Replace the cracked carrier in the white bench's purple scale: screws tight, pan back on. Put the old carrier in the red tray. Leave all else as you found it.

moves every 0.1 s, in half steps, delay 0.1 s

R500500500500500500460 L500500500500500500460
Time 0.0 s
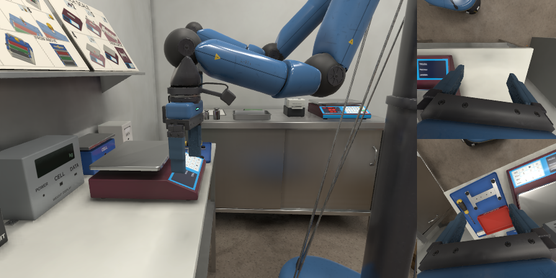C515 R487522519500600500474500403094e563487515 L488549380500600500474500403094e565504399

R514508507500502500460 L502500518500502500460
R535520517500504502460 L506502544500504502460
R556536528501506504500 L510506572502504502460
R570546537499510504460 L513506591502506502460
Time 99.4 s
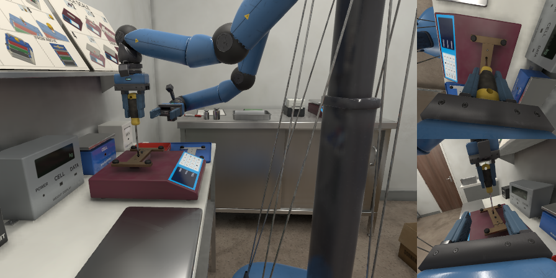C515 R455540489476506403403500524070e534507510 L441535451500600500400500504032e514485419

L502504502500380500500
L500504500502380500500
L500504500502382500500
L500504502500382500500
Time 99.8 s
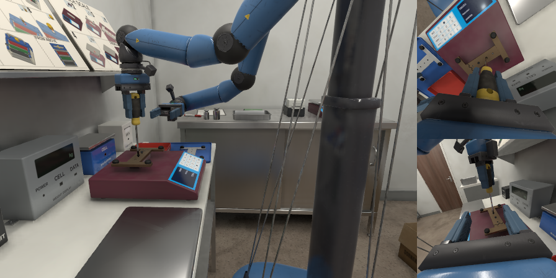C515 R455540489476506403403500524070e534507510 L442535451500600500433500425032e515485419

L500504502500380500500
L500504500500380500500
L500504500500380500500
L498504500500380500500
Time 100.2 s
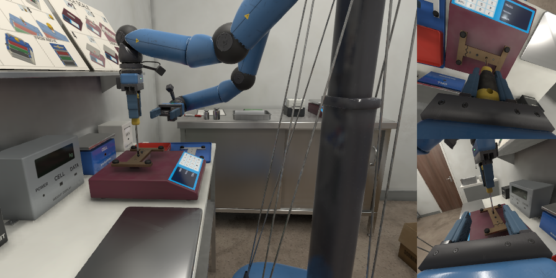C515 R455540489476506403403500524070e534507510 L442535451500600500528500404032e514484419

L498504500500380500500
L500504500500380502500
L500504498500390502500
L500496498500430500500
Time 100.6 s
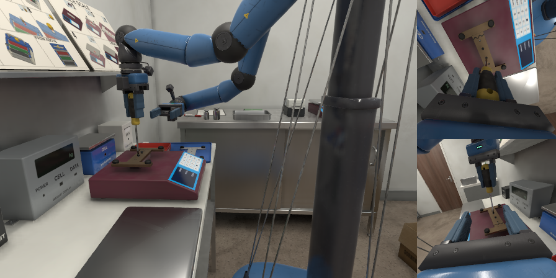C515 R455540489476506403403500524070e534507510 L441535451500600500588500452032e514484419

L500490498500482500500
L500490500500546500500
L502496502500594500500
L502498502500612500500
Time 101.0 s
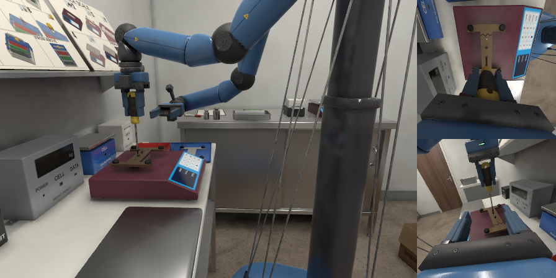C515 R455540489476506403403500524070e534507510 L441534451500600500594500465032e514484419

L502498500500618500500
L502498500500618500500
L502500498500618500500
L500500498500618500500
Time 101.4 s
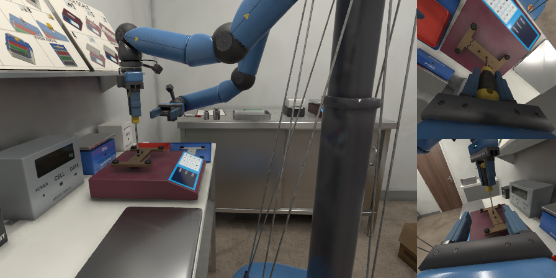C515 R455540489476506403403500524070e534507510 L442534451500600500533500405032e514484419

L500498498500618500500
L502498500500618500500
L502498500500618500500
L500498500500616500500
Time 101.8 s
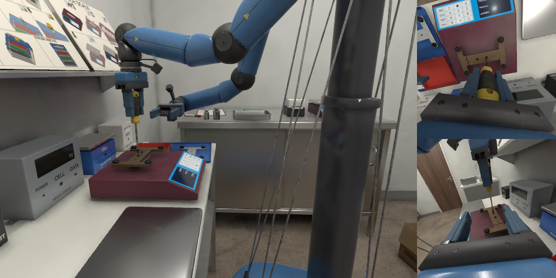C515 R455540489476506403403500524070e534507510 L442534451500600500437500422032e514484419

L500498498500616502500
L500500498500618502500
L500502498500610500500
L500506500500568500500
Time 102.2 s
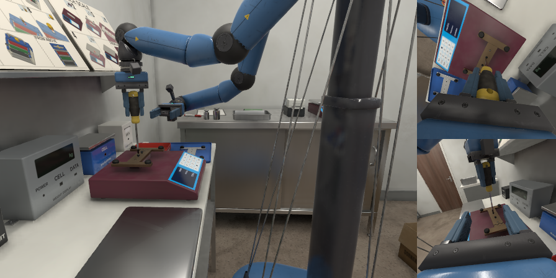C515 R455540489476506403403500524070e534507510 L442534451500600500401500489032e515485419

L500510500500524500500
L502508500
L502504500
hold
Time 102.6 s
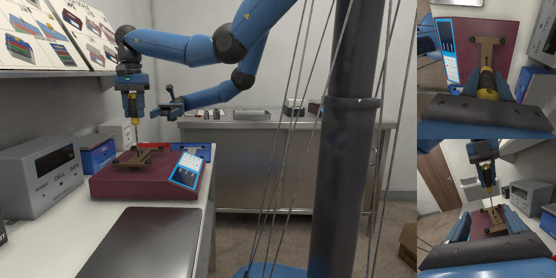C515 R455540489476506403403500524070e534507510 L441535451500600500402500520032e514485419

hold
L502504500500468500500
L502504500500436500500
L502504502500424500500
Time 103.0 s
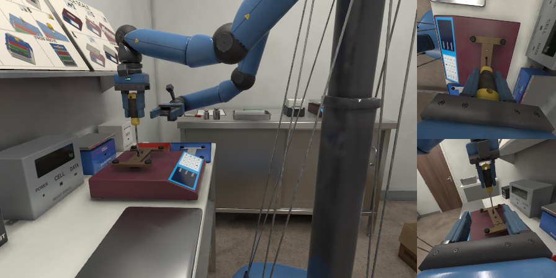C515 R455540489476506403403500524070e534507510 L441535451499600500400499504032e515485419

L500504502500424498500
L500504500500424498500
L502504500500424500500
L502504500500424500500
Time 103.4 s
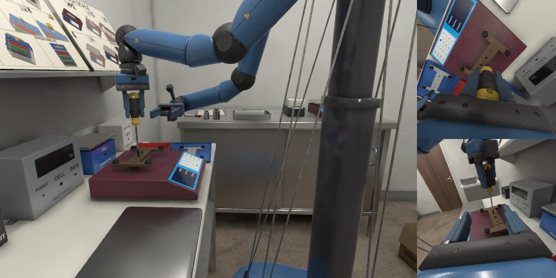C515 R455540489476506403403500524070e534507510 L441535451500600500410500456032e514484419

L500504500500424500500
L500504500500422500500
L500504500500422500500
L500504500500424500500
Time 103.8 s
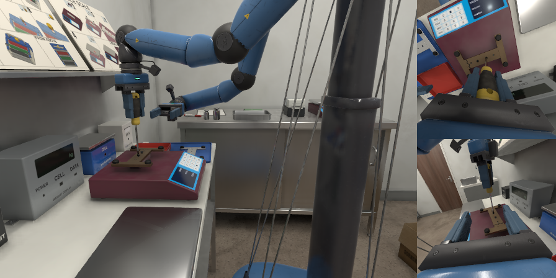C515 R455540489476506403403500524070e534507510 L442535451500600500449500414032e514484419

L500504500500424500500
L500504500500424500500
L500504500500424500500
L500504500500422500500
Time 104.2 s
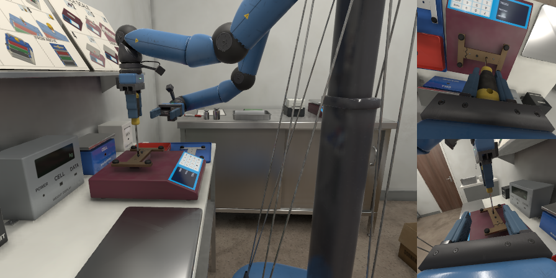C515 R455540489476506403403500524070e534507510 L442535451500600500503500400032e514484419

L500504500500422500500
L500504500500424500500
L500504500500424500500
L500504500500424500500
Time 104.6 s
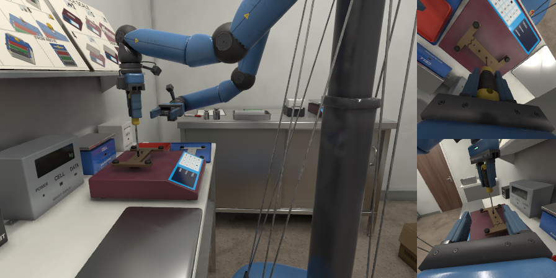C515 R455540489476506403403500524070e534507510 L442535451500600500557500418032e514484419

L500504500500424500500
L500504500500424500500
L500504500500428500500
L500504500500454500500
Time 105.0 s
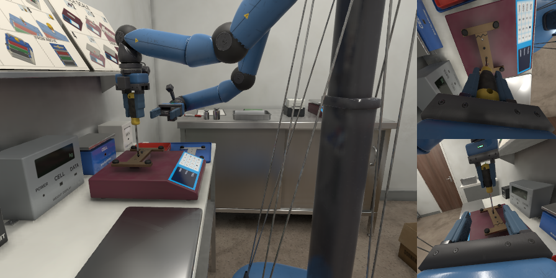C515 R455540489476506403403500524070e534507510 L441535451500600500592500461032e514484419

hold
hold
hold
R495508487514498499460 L500496500
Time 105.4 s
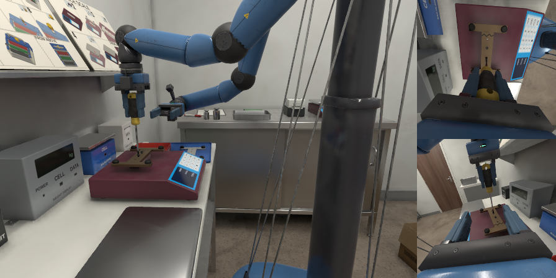C515 R455540489476506403403500524070e534507510 L441535451500600500598500480032e514484419

R490516474530498495460 L499488496500502500500
R485524462541496493460 L498476484500526500500
R484528458552496492500 L498472466500550500500
R484526458556496492467 L498480435500560500500
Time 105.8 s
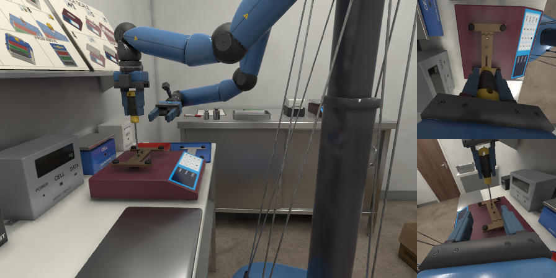C515 R453544484478525406402499522055e536508508 L441533450500600500596500472032e514484418

R487526460556496492500 L498492408500562500500
R485526462556494492500 L495500397500562500500
R484526465556494492500 L495508395500564500500
R484524467556496492500 L498520400498564500500
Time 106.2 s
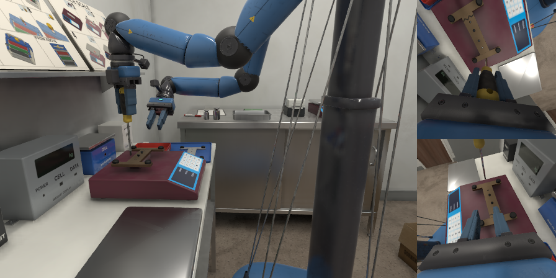C515 R449550475485563424402497517026e536508503 L440530432500600500573500432032e515488410

R484524467556496492500 L503532405498562500500
R485522469556496492500 L505542413498562500500
R487520468556494492500 L507548421500564500500
R487518468554494492500 L506542437500564500500
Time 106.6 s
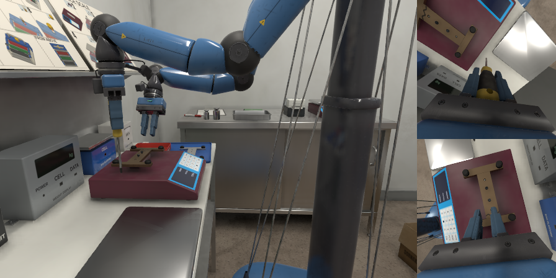C515 R446555468492590457401498512022e530507498 L440537411500600500533500406032e518492401

R485516469552496492500 L504530456500558500500
R486512474542496495500 L503516477498536500500
R490508482530496497500
R496504493516498498500
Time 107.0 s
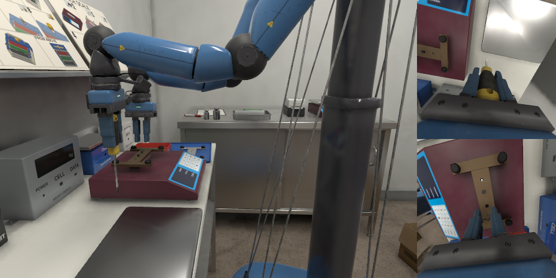C515 R442559461499600493400499508022e519503489 L441544400500600500494500400032e521494396

R502500498 L500496502500500500500
hold
hold
R500520502
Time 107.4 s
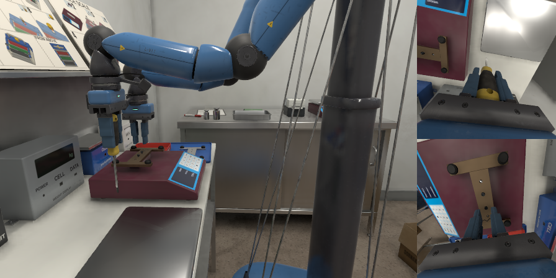C515 R442559460500600500400500507022e517501487 L441544401500600500493500400032e521494396

R501540504 L500500500
R503540503
R502530502
R502516502
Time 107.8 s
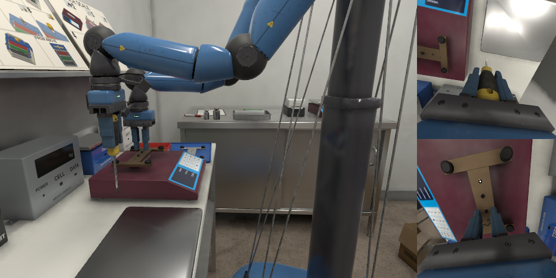C515 R442567460500600500400500507022e517501487 L441544400500600500493500400032e521494396

hold
hold
R500498500500500500478
hold
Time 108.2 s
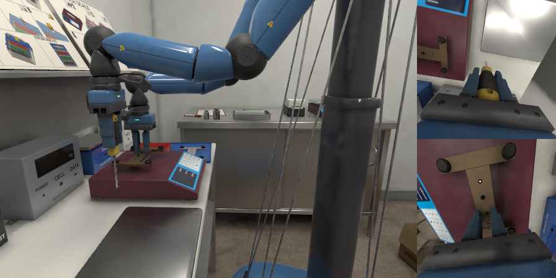C515 R442568460500600500400500507022e518501487 L441544401500600500493500400032e521494396

hold
R500500500
hold
hold
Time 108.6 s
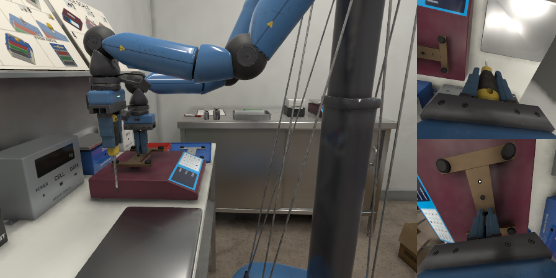C515 R442568460500600500400500507008e517501487 L441544401500600500493500400032e521494396

hold
hold
R502490500
R502480500
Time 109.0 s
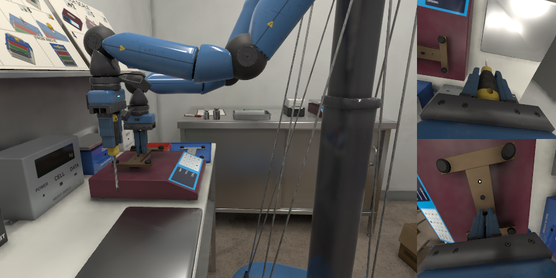C515 R442568460500600500400500507008e517501487 L441544401500600500493500400032e521494396

R502470500
R500462500
hold
R506488501
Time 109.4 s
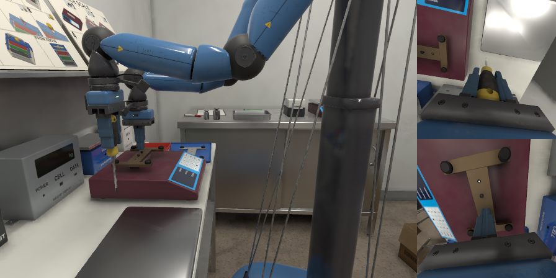C515 R441563460500600500400500507000e518502487 L441544401500600500493500400032e520494396

hold
hold
hold
R498500500500500500522
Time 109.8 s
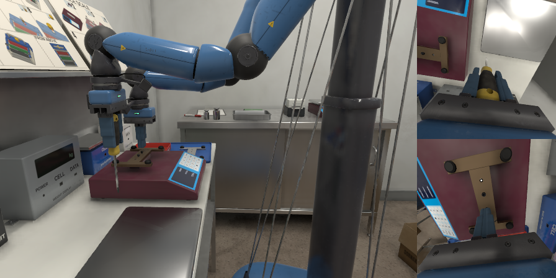C515 R442563460500600500400500507000e518502487 L441544401500600500493500400032e521494396

hold
hold
hold
hold
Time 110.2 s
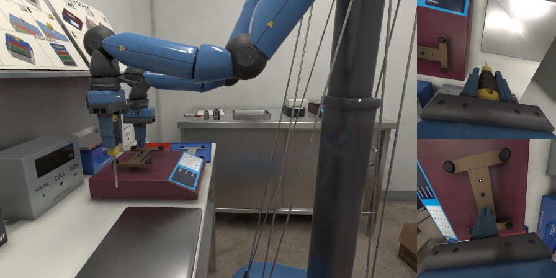C515 R442563460500600500400500507009e518502487 L441544401500600500493500400032e520494396

hold
R500504500
R498516500
R498524498
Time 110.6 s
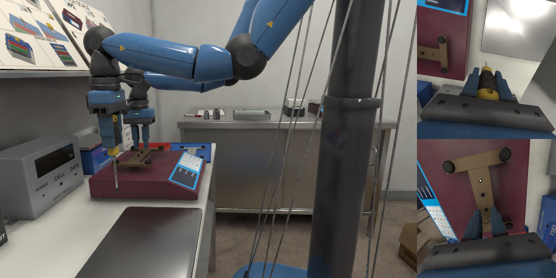C515 R442564460500600500400500507022e518502487 L441544401500600500493500400032e521494396

R498522498
R500516500
R502508502
hold
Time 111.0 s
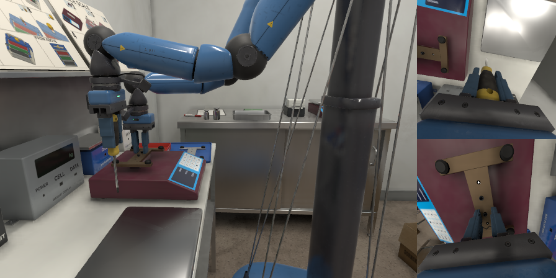C515 R442568460500600500400500507022e517501487 L441544401500600500493500400032e521494396

R500500500
R500500500500500500478
hold
hold
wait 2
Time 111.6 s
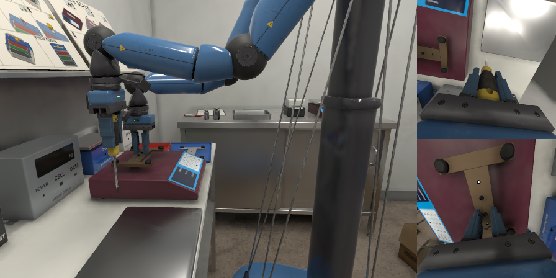C515 R442568460500600500400500507015e517501487 L441544401500600500493500400032e521494396

hold
hold
hold
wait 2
R496498501500486500500
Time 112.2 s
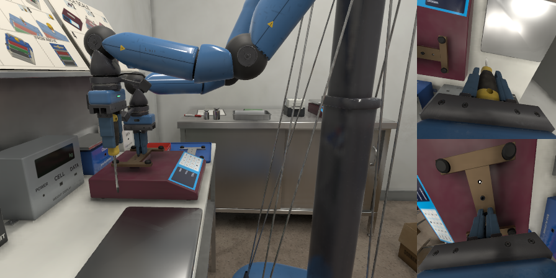C515 R442568460500600500400500507008e517501487 L441544401500600500493500400032e521494396

R496498501500470500500
R496498501500454500500
R498498500500438500500
R498498500500424502500
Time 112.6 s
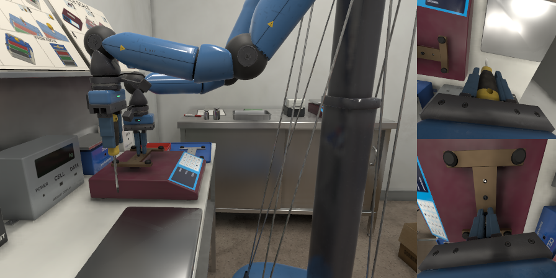C515 R442568460501600500401501486008e517501487 L441544401500600500493500400032e521494396

R498498500500414502500
R498498500500410500500
R498500500500410500500
R500500500500414500500
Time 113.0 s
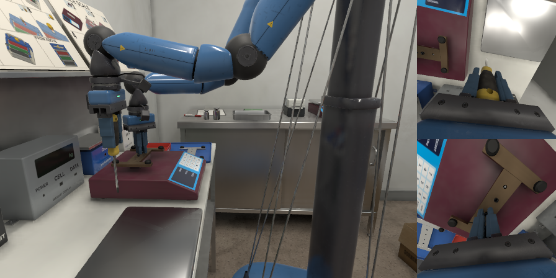C515 R442568460500600500428500431008e517501487 L441544401500600500493500400032e521494396

R500500500500422500500
R500500500500438500500
R500498500500454500500
R500496502500470500500
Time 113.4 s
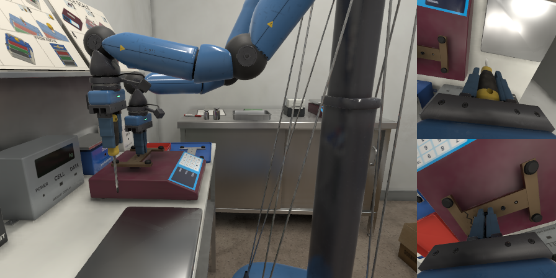C515 R442568460500600500477500403008e517501487 L441544401500600500493500400032e521494396

R500494502500484500500
R500496502500494500500
R500498500500498500500
hold
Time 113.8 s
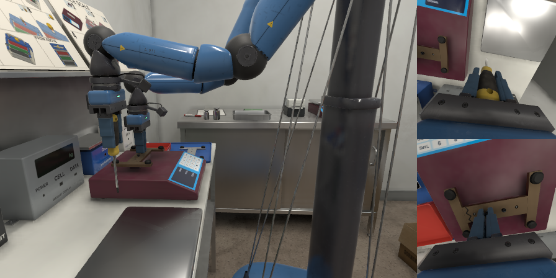C515 R442567460500600500493500400008e517501487 L441544401500600500493500400032e521494396

hold
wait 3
R502498502
hold
R502500500
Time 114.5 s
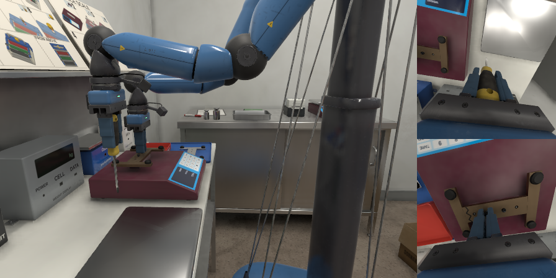C515 R442567460500600500493500400008e517501487 L441544401500600500493500400032e521494396

hold
hold
R500490500
R500482500
R500480500
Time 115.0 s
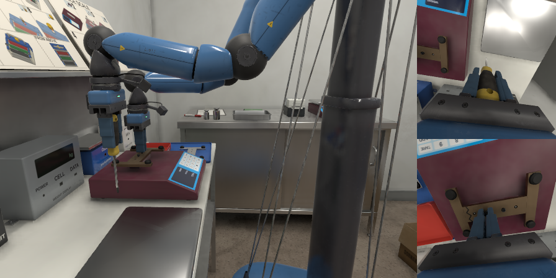C515 R442566460500600500493500400008e517501487 L441544401500600500493500400032e521494396

R502482502
hold
R500496500
hold
